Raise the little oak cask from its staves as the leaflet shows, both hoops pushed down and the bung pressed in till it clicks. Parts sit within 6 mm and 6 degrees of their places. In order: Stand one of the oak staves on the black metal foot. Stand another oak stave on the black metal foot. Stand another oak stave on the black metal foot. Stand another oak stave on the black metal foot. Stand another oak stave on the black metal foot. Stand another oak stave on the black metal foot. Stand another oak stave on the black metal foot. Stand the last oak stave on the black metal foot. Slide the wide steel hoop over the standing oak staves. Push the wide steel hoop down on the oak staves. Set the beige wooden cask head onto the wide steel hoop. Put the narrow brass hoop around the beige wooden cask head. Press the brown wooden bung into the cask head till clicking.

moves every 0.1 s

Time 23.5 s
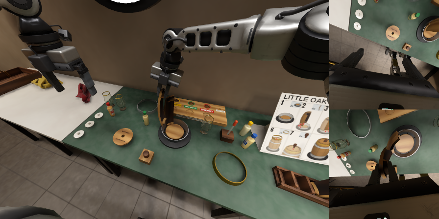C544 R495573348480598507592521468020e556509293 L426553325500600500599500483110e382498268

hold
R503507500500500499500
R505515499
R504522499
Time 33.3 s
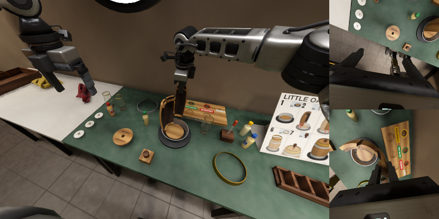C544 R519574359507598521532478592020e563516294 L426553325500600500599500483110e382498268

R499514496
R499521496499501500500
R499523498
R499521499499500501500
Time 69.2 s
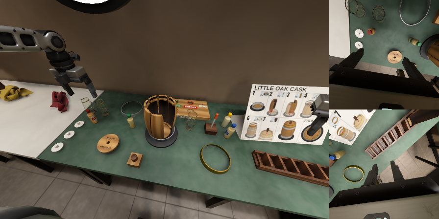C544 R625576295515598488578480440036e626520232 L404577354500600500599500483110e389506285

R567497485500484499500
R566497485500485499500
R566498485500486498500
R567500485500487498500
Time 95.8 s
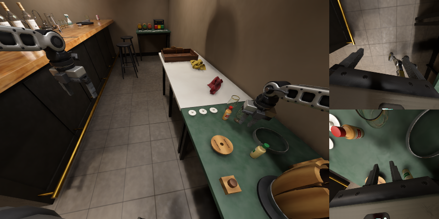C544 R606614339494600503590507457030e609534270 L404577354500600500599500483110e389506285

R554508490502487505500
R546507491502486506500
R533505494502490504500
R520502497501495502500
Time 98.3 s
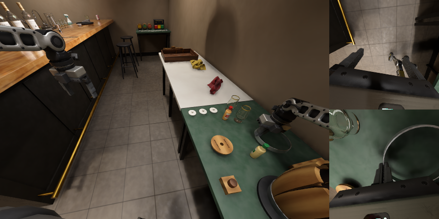C544 R624628333486599504595514474002e608548269 L404577354500600500599500483110e389506285

R502446491500500502500
R503437485501501503500
R503435481501501504500e523465466
R504435478501500504500
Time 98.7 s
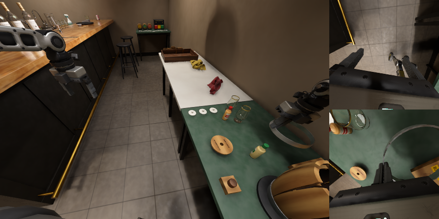C544 R626601327482598506594519473002e619534257 L404577354500600500599500483110e389506285

R504436477501500505500
R505439477501501505500
R505444479501501504500
R503458485500500503500
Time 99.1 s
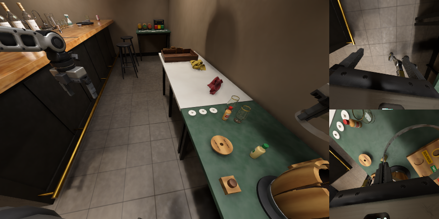C544 R628576317476597508593525472002e624526243 L404577354500600500599500483110e389506285

R502474491
R501488496
hold
hold
hold
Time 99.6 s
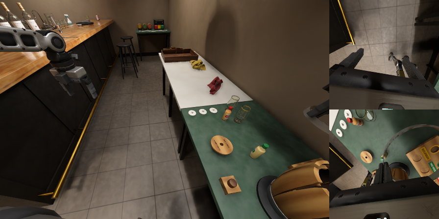C544 R628572315475596507593526473002e624524241 L404577354500600500599500483110e389506285

B500500495
B500500483
B500500466
R502500499 L502499501 B500500451
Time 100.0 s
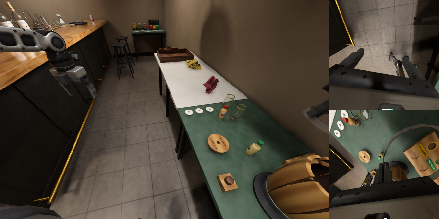C544 R628572315475597507593526473002e624524241 L404577354500600500599500483110e389506285

R502500498 B500500441
L501500500 B500500437
B500500439
B500500448
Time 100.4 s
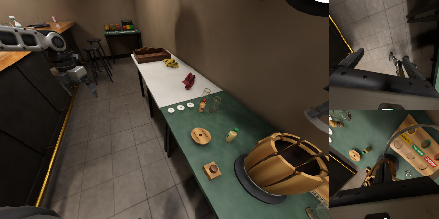C544 R628572315475596507592526473002e624524241 L405577354500600500599500483110e389506286

B500500462
R499499501 B500500479
hold
R498499501 L498500499
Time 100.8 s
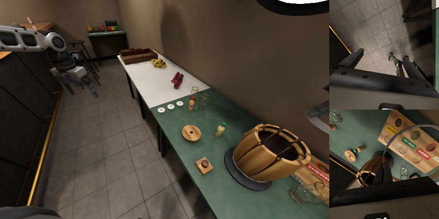C544 R628572315475596508592526473002e624524241 L405577354500600500599500483110e389506286

L498500499
hold
hold
R491499497500500500500 L500500500
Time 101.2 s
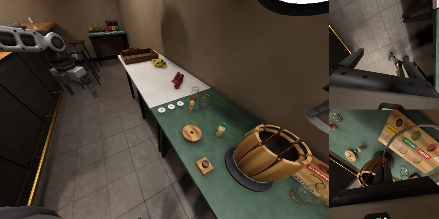C544 R628572315475596507593526473002e624524241 L404577354500600500599500483110e389506285

R480497493500500501500
R464495488501500502500
R449495483501501503500
R440494480501501503500
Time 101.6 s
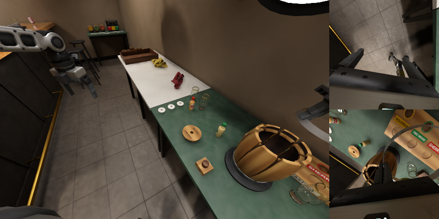C544 R613571311472596509592529472002e626526234 L404577354500600500599500483110e389506285

R436493479501500504500
R437493479500500504500
R443494481500501504500
R458496486
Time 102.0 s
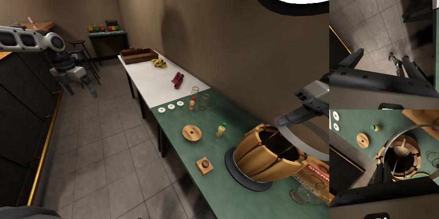C544 R586568302467594510590534472002e627527229 L404577354500600500599500483110e389506285

R474498491500500502500
R488499496
hold
R500499500
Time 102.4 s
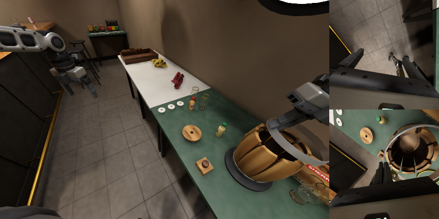C544 R579568300465593510589536472002e627527228 L404577354500600500599500483110e389506285

hold
R500500500
R500503500
R499507501
R499509501
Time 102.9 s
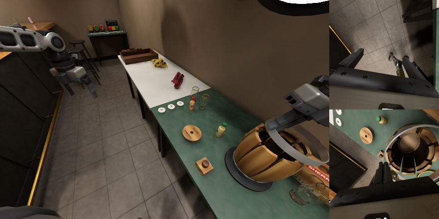C544 R579569300466593510589536472002e627527229 L404577354500600500599500483110e389506285

R499510501
R500510500501500499500
R500508500
R498504501
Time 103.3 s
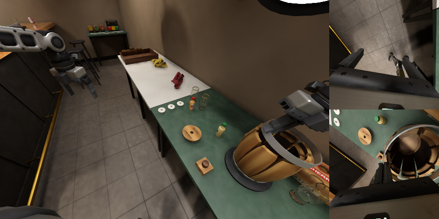C544 R579573300466593511589536472002e627528228 L404577354500600500599500483110e389506285

R495502502e499496504
R493502502499500499500
R493501502
R494502502500500499500
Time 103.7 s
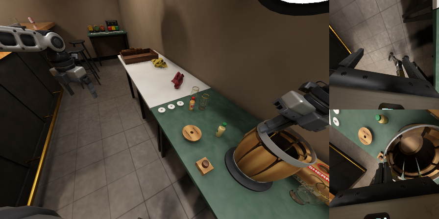C544 R576574301467594511589535472002e626527231 L404577354500600500599500483110e389506285

R494502502500500498500
R496504501499500496500
R499506500498500493500
R499508500497500491500
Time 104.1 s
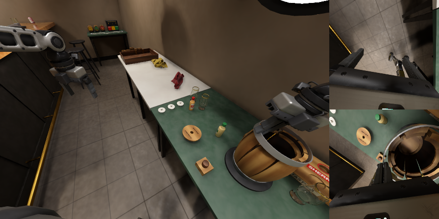C544 R574576302472596509591529472002e626526234 L404577354500600500599500483110e389506285

R499509500497500490500
R502508500497500491500
R504506499498500492500
R503503499499500495500
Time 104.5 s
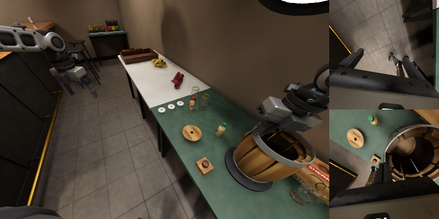C544 R575580301485599505594516470002e625525239 L404577354500600500599500483110e389506285

R501501499
hold
hold
R500500500500500500514
hold
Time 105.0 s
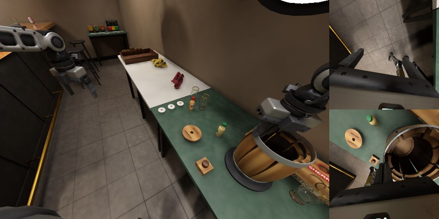C544 R575581301486599505594515471002e625525240 L404577354500600500599500483110e389506285

hold
hold
hold
hold
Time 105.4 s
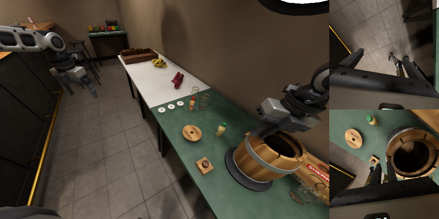C544 R575580301487599505595514471016e625525240 L404577354500600500599500483110e389506285

R501495499499500499500
R504492498499500498540
R509494497499500497540
R514498496498500495540
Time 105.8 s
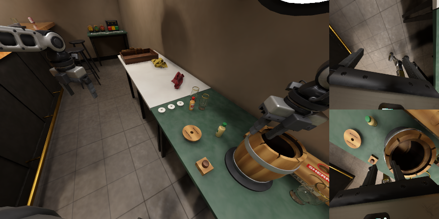C544 R577578300489599504595511470055e625524239 L404577354500600500599500483110e389506285

R516500495498500494530
R515501495498500494500
R513505495498500495500
R511511496499500496500
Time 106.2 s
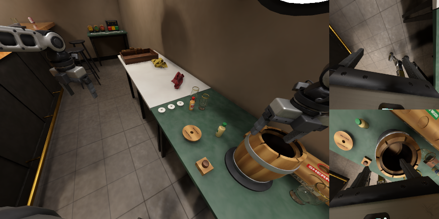C544 R584579298498600501595502470085e625524238 L404577354500600500599500483110e389506285

R506521498499500497500
R502527499
R500525500500500500500e500502501
R500519500
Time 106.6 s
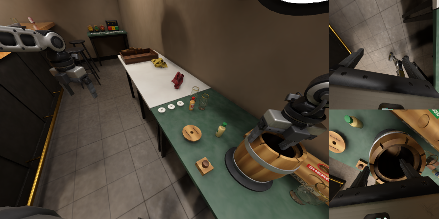C544 R585589298500600500595500470085e625526238 L404577354500600500599500483110e389506285

R501512500
R502507499
R502496499
R502487499
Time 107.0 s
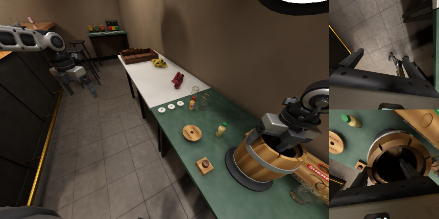C544 R586591297500600500595500470085e625526238 L404577354500600500599500483110e389506285

R501473500
R502465499
R513473497
R524487493
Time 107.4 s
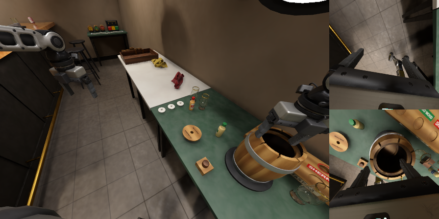C544 R588579297500600500595500470085e626525235 L404577354500600500599500483110e389506285

R530498490
R530505491
R520517494
R508527498
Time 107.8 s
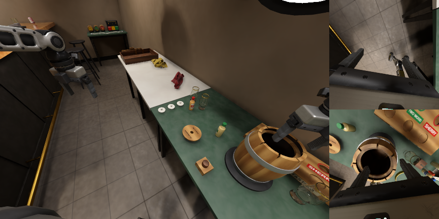C544 R600582293500600500595500470085e627528226 L404577354500600500599500483110e389506285

R502528500
R500522500
R499515500
R499510500
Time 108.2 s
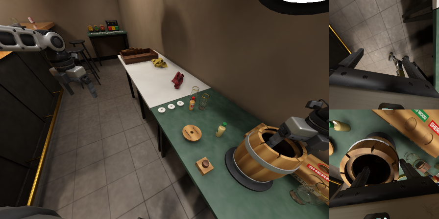C544 R600591293500600500595500470085e627529227 L404577354500600500599500483110e389506285

hold
R500506500
hold
hold
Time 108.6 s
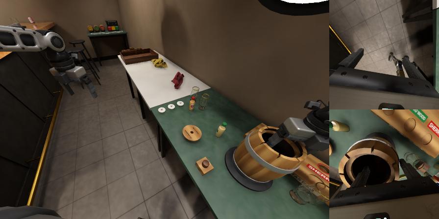C544 R601592293502600500595498470085e627529227 L405577354500600500599500483110e389506285

R499497500
R499488500
R500474501
R498466500e499490499
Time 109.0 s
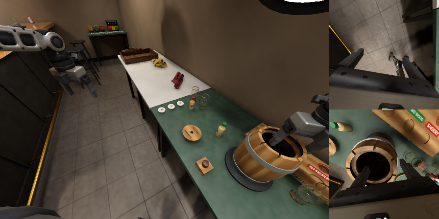C544 R600584293500600500595500470085e627529226 L404577354500600500599500483110e389506285

R490470502e499490506
R480479505500499500525e498491514
R464486510
R449488515500499500500
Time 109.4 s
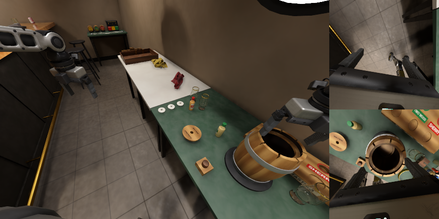C544 R588575297500600500596500471110e626524233 L404577354500600500599500483110e389506285

R442490518500498500500
R441492521
R444498525500498501500e474483553
R447506530500498501500
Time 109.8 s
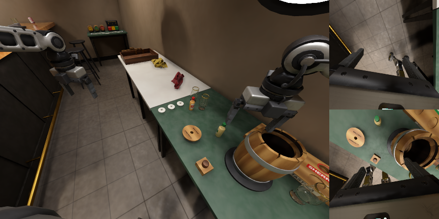C544 R563573307500600500597500474110e618517255 L404577354500600500599500483110e389506285

R455522532500498500500
R463537533500498500500
R471547531501498501500
R476551530
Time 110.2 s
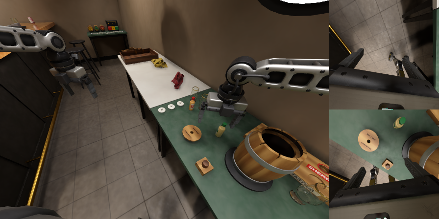C544 R547590320500600500597500477110e604521275 L404577354500600500599500483110e389506285

R479552530501499500500
R480553530
R482550529501499500500
R485544526
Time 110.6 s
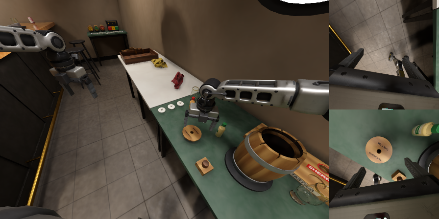C544 R538611333500600499597500478110e591533286 L404577354500600500599500483110e389506285

R490532519
R495520512
R499509506
R501503502
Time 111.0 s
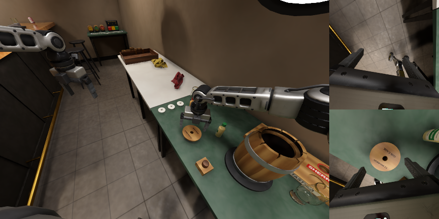C544 R535619337500600500598500478110e583540289 L404577354500600500599500483110e389506285

hold
hold
hold
hold
R501505501
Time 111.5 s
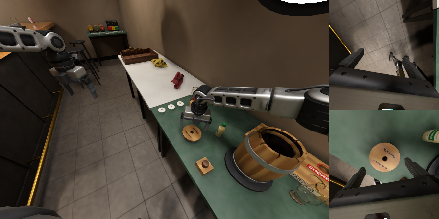C544 R536619338500600500598500478110e584540289 L404577354500600500599500483110e389506285

R502511501
R502519501499499500500
R501522501
R501520501e494508501
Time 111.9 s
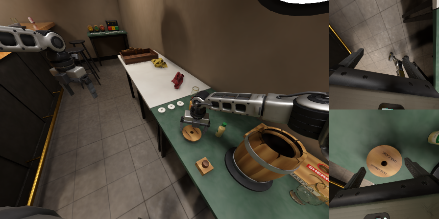C544 R536627338500600499598500479110e582544289 L404577354500600500599500483110e389506285

R501514500
R500507500
hold
hold
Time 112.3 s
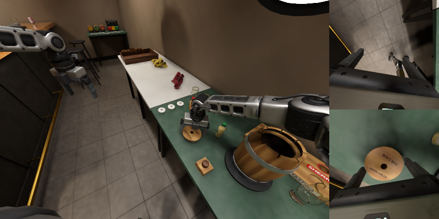C544 R536630338500600500598500479110e581545290 L404577354500600500599500483110e389506285

R500500500500500500460
R500500500500500500460
R500500500500500500490
R500500500500500500490
R500500500500500500490
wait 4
R500493500
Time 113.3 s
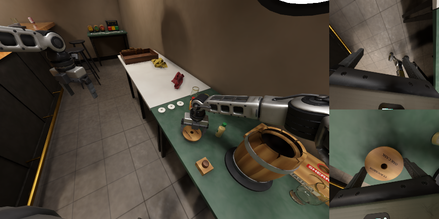C544 R536630338500600500598500479103e581545290 L404577354500600500599500483110e389506285

R500484500
R499473500
R497464498
R491456493500501500500
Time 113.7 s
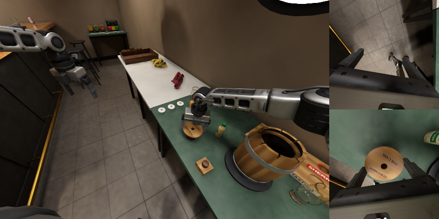C544 R536619338500600500598500479103e583539290 L404577354500600500599500483110e389506285

R484453488
R479450485
R476448483
R474448482500501500500
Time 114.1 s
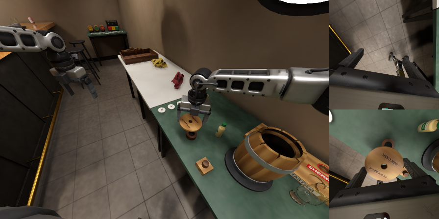C544 R527597332500600500597500478103e584527290 L404577354500600500599500483110e389506285

R474450482499502500500
R475454483e488473501
R477460485
R483472489
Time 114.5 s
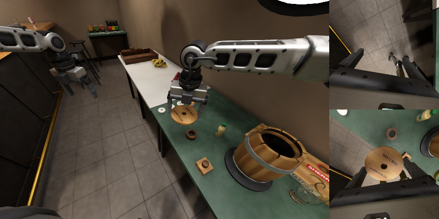C544 R516577324500600500597500476103e579516290 L404577354500600500599500483110e389506285

R490483493
R496492497
hold
hold
hold
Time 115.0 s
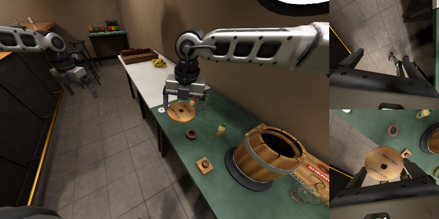C544 R514572322500600499597500476103e578514290 L404577354500600500599500483110e389506285

B500500494
B500500482
B500500469
L502500501 B500500458
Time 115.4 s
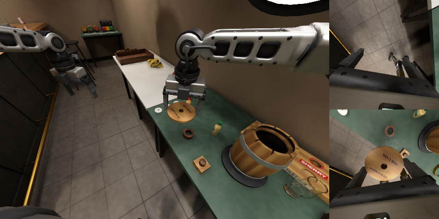C544 R514572322500600499597500476103e578514290 L404577354500600500599500483110e389506285

R501500500501501500500 B500500448
R501500500 B500500439
R501500500500500500500 L501499500 B500500432
R501500500 B500500427
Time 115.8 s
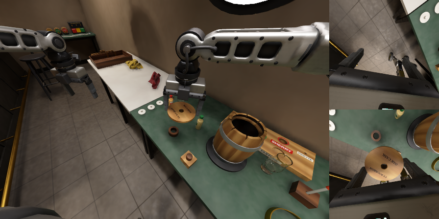C544 R514572322500600500597500475103e578514290 L405577354500600500599500483110e389506285

B500500425
L500500500 B500500425
B500500427
B500500431
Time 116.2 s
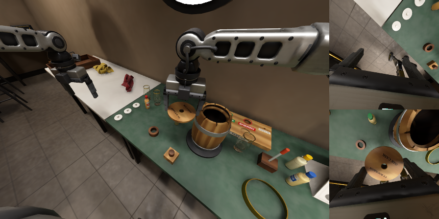C544 R514572322500600500597500475103e578514290 L405577354500600500599500483110e389506286

B500500437
B500500445
B500500455
L499500499 B500500466
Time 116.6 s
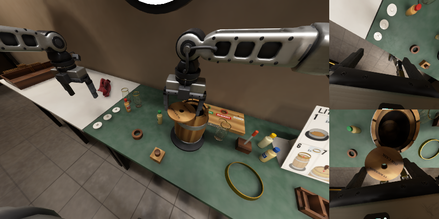C544 R514572322500600500597500475103e578514290 L405577354500600500599500483110e389506286

B500500478
R499499500
R498500500 L498500499
hold
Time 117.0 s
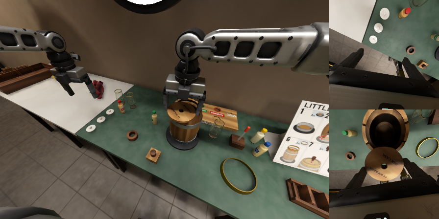C544 R514572322500600500597500475103e578514290 L404577354500600500599500483110e389506285

R500500500
hold
hold
hold
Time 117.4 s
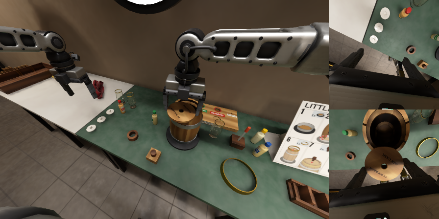C544 R514572322500600500597500475103e578514290 L404577354500600500599500483110e389506285

R504496507
R510494516
R517499528
R521506537
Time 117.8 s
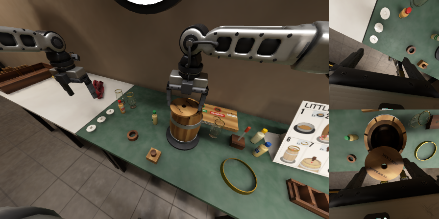C544 R518571329500600500597500475103e578515290 L404577354500600500599500483110e389506285

R518508532
R512507521
R506504510
hold
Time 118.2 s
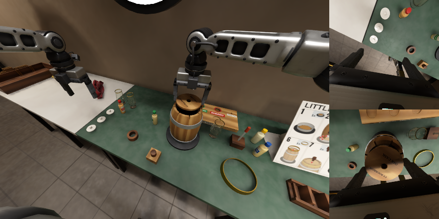C544 R524574339500600500597500475103e577517291 L404577354500600500599500483110e389506285

R500500500
hold
R500501500
R500505500
R500511500
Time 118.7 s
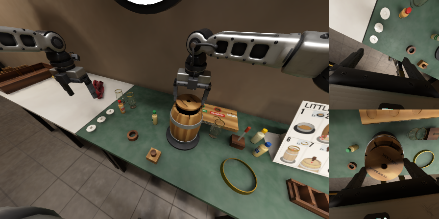C544 R524575339500600500597500475103e577518291 L404577354500600500599500483110e389506285

R500512500500499500500
R500511500
R500509500
R500507500
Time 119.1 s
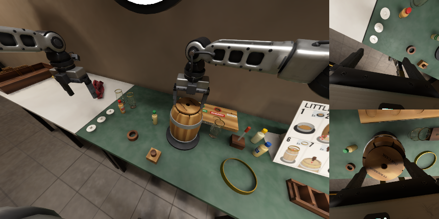C544 R524580339500600500597500476103e577520292 L404577354500600500599500483110e389506285

R500504500
hold
hold
R500500500
R500500500500500500510
